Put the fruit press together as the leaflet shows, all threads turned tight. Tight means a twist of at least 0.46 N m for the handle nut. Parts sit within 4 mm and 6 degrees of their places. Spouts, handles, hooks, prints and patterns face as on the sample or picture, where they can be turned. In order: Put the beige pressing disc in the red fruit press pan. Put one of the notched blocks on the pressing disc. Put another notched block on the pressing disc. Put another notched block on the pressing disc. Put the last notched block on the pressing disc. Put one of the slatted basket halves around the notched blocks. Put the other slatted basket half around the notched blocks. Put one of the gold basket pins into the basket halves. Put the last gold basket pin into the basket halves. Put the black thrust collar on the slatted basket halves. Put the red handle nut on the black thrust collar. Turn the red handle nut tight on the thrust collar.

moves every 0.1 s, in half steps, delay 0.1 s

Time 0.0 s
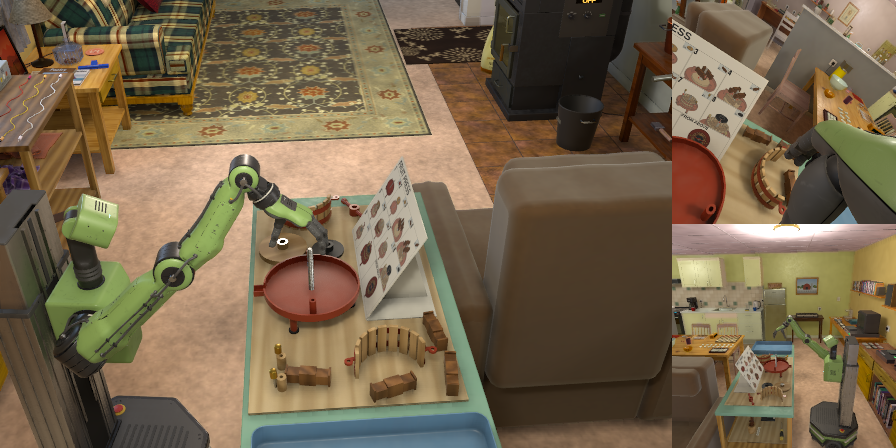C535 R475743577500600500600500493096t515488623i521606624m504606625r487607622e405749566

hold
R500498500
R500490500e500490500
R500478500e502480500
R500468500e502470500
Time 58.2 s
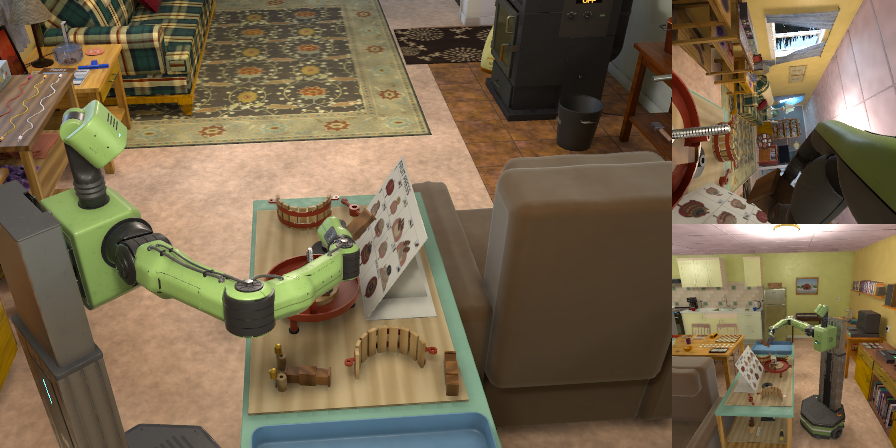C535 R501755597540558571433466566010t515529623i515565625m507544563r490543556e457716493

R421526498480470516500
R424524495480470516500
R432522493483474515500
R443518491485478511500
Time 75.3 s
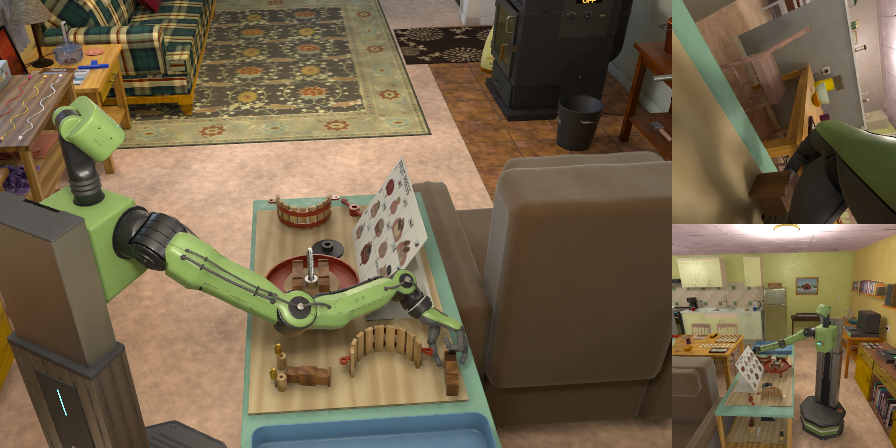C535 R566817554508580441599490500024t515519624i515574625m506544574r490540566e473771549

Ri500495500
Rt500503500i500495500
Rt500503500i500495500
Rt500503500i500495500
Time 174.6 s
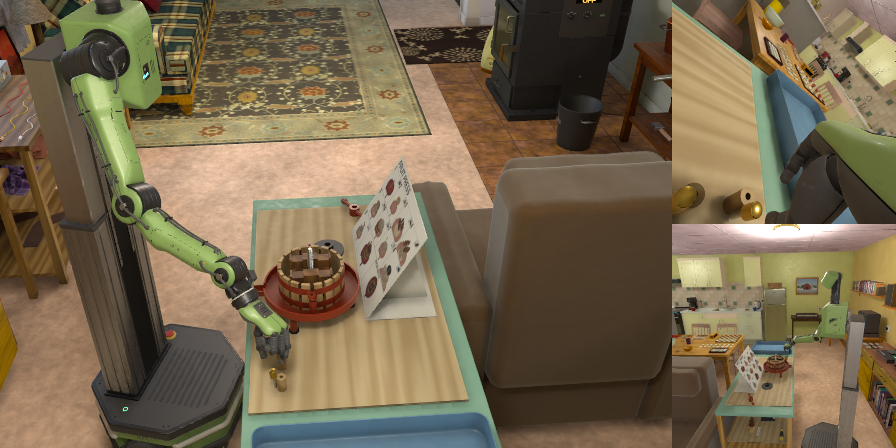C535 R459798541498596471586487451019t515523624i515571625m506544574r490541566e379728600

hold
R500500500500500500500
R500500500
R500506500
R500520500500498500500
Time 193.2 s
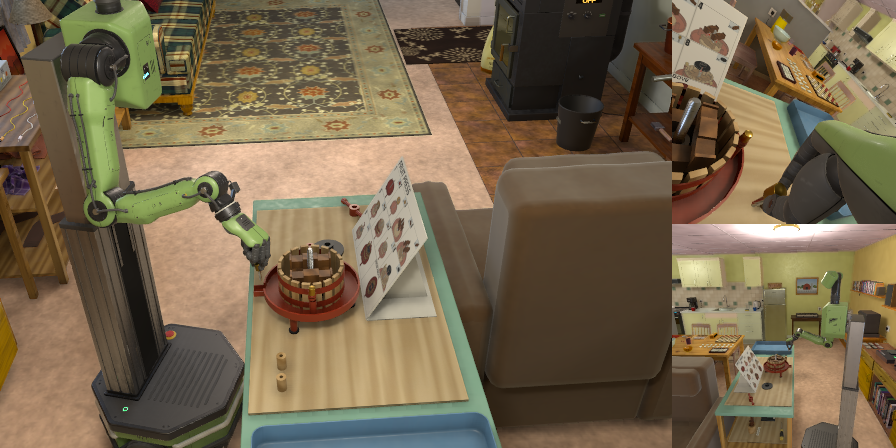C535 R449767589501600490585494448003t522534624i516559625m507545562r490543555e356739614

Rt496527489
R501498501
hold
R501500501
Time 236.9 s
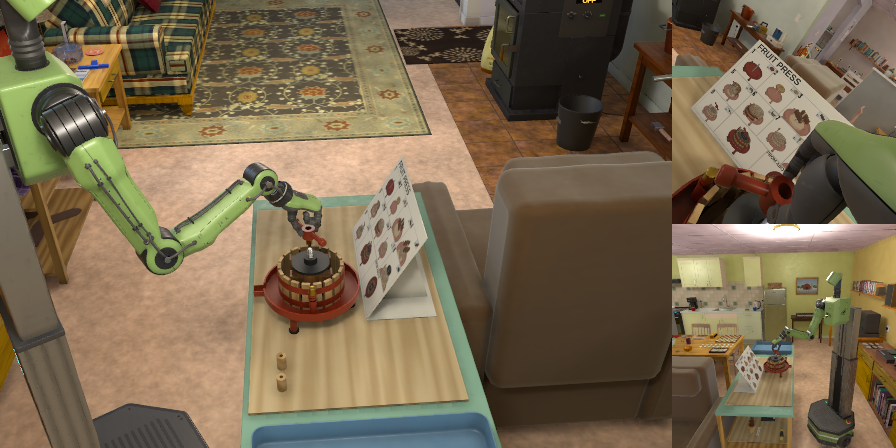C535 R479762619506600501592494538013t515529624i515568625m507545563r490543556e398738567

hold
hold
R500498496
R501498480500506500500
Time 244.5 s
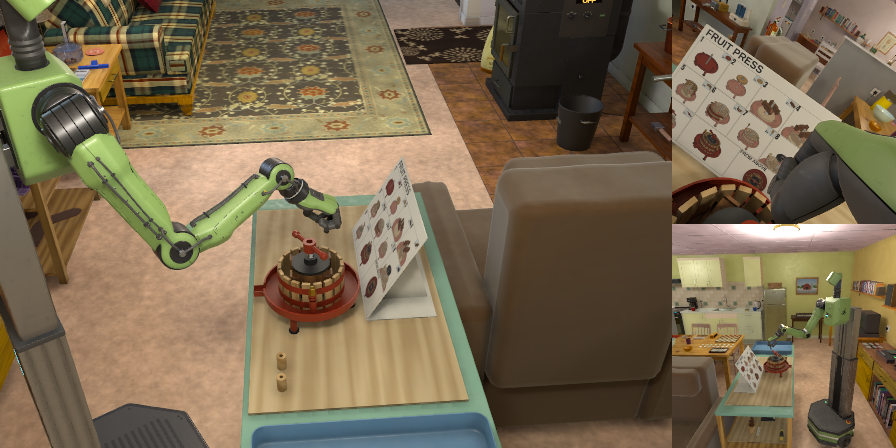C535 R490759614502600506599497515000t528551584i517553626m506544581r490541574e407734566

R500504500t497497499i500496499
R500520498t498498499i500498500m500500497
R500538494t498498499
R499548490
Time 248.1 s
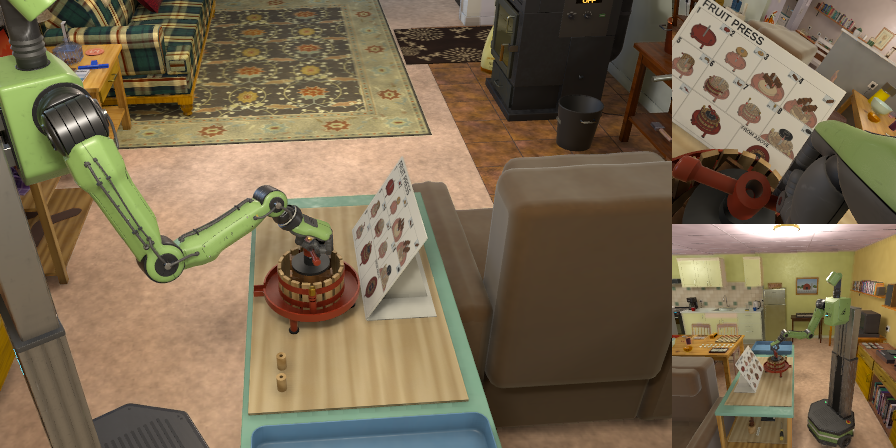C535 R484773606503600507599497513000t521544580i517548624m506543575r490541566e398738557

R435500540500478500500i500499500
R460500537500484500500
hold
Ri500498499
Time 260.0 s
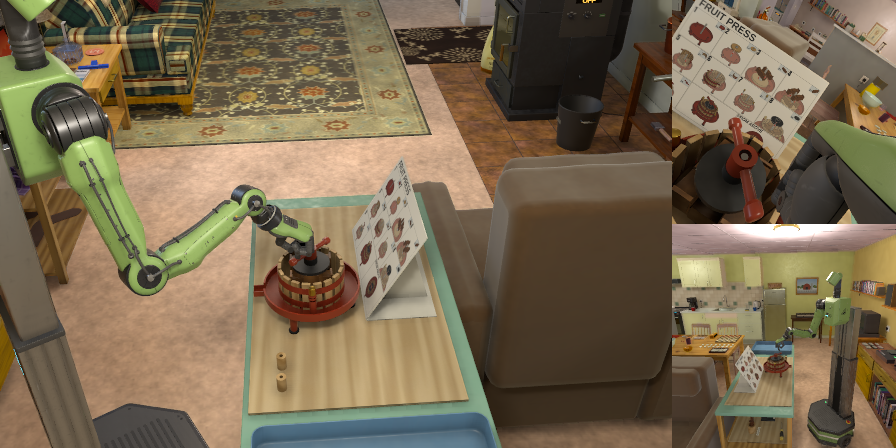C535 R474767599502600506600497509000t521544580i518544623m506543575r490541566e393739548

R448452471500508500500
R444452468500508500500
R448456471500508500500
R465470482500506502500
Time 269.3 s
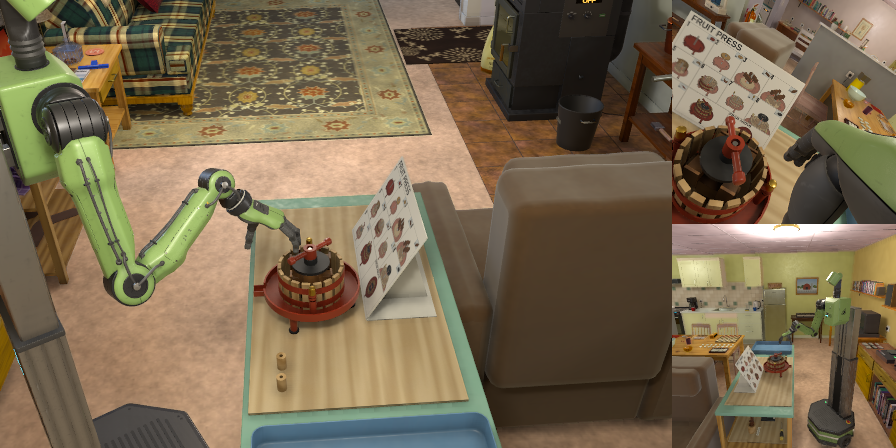C535 R459753592503600506600497503096t515488623i521603625m504606625r488606622e387738538

hold
hold
hold
hold
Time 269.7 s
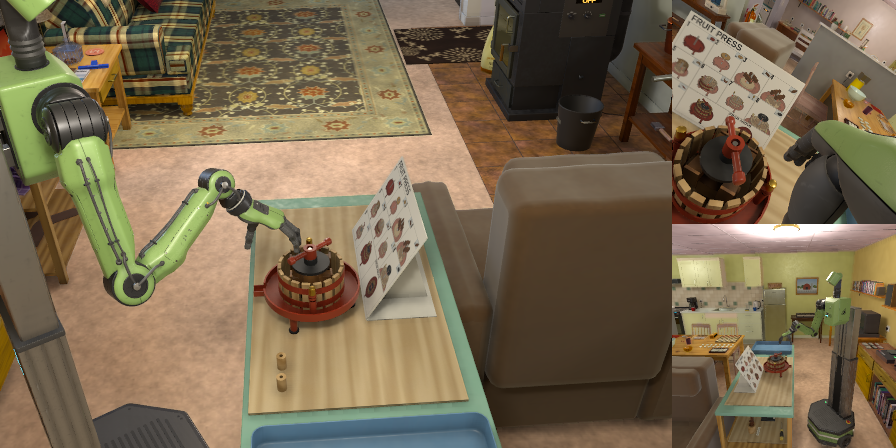C535 R459753592503600506600497503096t515488623i521603625m504606625r487607622e387738538

hold
hold
hold
hold
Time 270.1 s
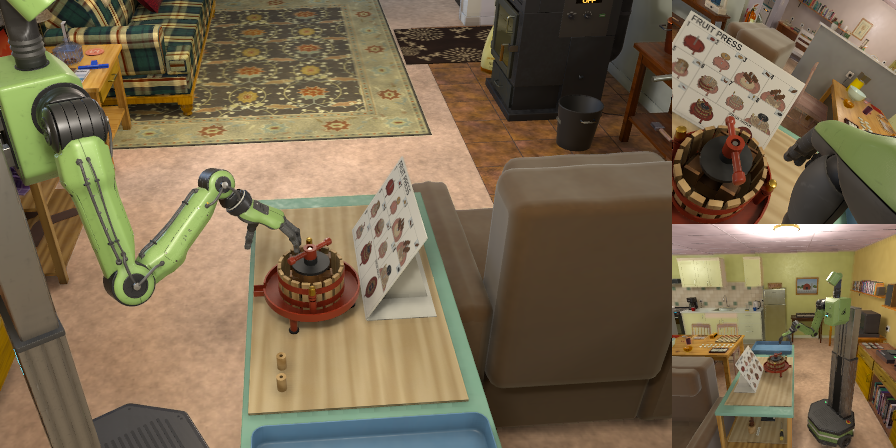C535 R459753592503600506600497503096t515488623i521603625m504606625r487607622e387738538

done
